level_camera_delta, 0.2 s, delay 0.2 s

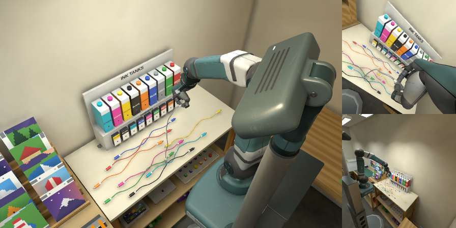R 55 843 819, 21 95 -22, -55 30 78, 1, tips 18 34 107, 19 55 109, 6 45 61. Base. Camera 1197, 0 74 68, 100 -1 0

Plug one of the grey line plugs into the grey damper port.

R503512506500502500499t500508495i503485489m500501500 B500500500
